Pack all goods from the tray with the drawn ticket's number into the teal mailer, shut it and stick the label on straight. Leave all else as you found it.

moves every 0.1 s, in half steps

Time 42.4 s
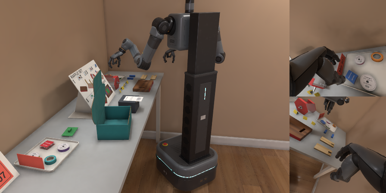C521 R552614771500600500407500536050t517514624i527580625m506580624r487540567e648597725 L429618746495600504592503539052t517487624i527419625m506419625r487460566e493595672

L443512542497488495500t500513500i501488500m500487500
L443516542497488495500
L447520538499488496500
L454522535498490498500m500499500
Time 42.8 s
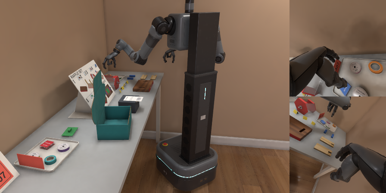C521 R551614771500600500407500536050t517514624i527580625m506580624r487540567e648597725 L417621755498600502588501548074t517499624i528408625m506407625r487460566e487589686

L458522532498492498500
L461522528498492498500
L468518523498492498500
L479512515
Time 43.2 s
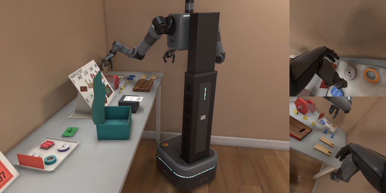C521 R551614771500600500407500536050t517514624i527580625m506580624r487540567e648597725 L410626760501600500585500553075t517499624i528408625m506408625r487460566e483581697

L491506507
hold
hold
hold
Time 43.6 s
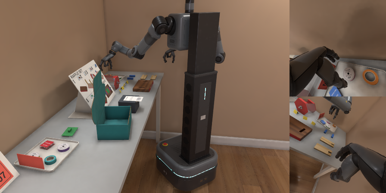C521 R551614771500600500407500536050t517514624i527580625m506580624r487540567e648597725 L409626761500600500585500553075t517499624i528408625m506408625r487460566e483580699

L500528502500498500500t500499500m500501500
L500556502
L500574502t500494500i500502500m500503500r500500499
L500576502t500499500i500499500m500501500r500500501
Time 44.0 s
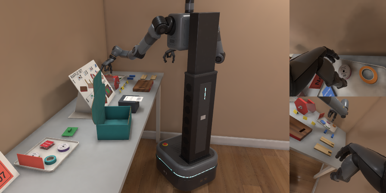C521 R551614771500600500407500536050t517514624i527580625m506580624r487540567e648597725 L409639761500600500585500553070t517496624i528409625m506409625r487460566e484580701

L500564500t500495500i500502500m500503500r500500499
L500546500t500499500i500501500r500500501
L500526502t500497500i500503500m500503500
L500512500t500496500i500504500m500505500
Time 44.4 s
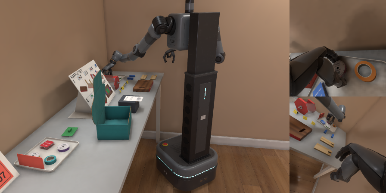C521 R551614771500600500407500536050t517514624i527580625m506580624r487540567e648597725 L409647761500600500585500553066t517494624i527411625m506412625r487460567e485578704

hold
Li500504500
Lt500499500i500499500
Lt500494500i500502500m500503500r500500499
Lt500489499i500504499m500506499r500500497
